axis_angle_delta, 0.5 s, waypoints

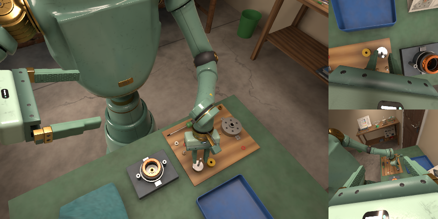R 415 -146 535, -3 91 -41, 100 2 -3, 110. L 501 123 110, 32 -12 -94, -38 -92 -1, 29. Base. Camera 683 -125 820, -50 27 -82, 48 88 0

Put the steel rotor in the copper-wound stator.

left position: 0.0 0.0 0.5; gripper: 0.0
